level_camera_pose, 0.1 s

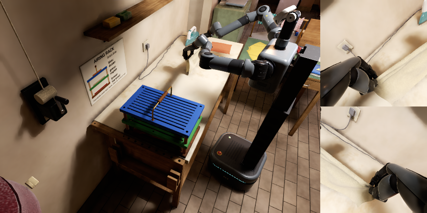R 380 878 1731, 0 100 0, -83 0 56, 0, tips 18 41 122, 24 56 124, 6 51 126, -13 47 121. L 240 880 1528, 0 100 0, 83 0 -56, 0, tips 18 -45 120, 24 -57 125, 6 -54 124, -13 -50 121. Base. Camera 1885, 0 69 73, 100 0 0
R595719683500600500417500556000t500500500i500500500m500500500r500500500 L560720632500600500583500444000t500500500i500500500m500500500r500500500 B500500500

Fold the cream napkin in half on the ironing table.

R593716684500600500417500556000t502522490i499487495m500489494r500501500 L558716633500600499583499444000t502483492i499517493m500506497
